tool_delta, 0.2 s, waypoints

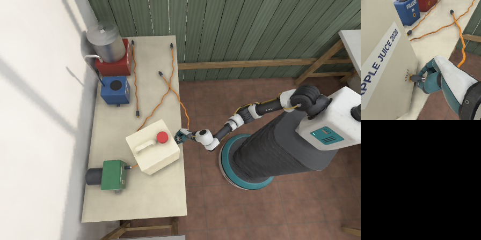R -5 1141 289, -58 71 -40, -38 20 90, 4, tips 11 34 123, 15 62 125, 7 45 63, -10 43 56, -22 42 51. Base. Camera 2021, 2 93 36, 100 -2 0

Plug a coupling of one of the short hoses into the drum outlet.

R510495504498502502496t508534483i508464481m500500500r500500500l501499500 B500500500
